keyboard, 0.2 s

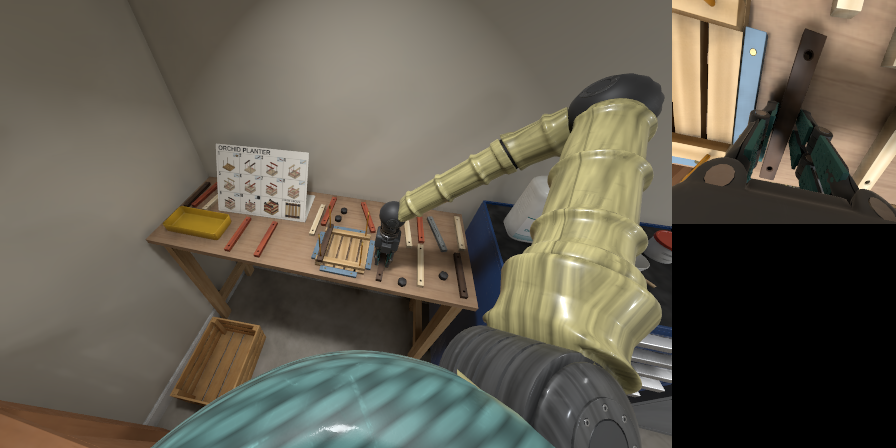R 179 758 547, 0 100 0, 96 0 -28, 27. Base. Head -27 46. Camera 782, 0 72 69, 100 0 0

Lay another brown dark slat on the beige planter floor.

> x26
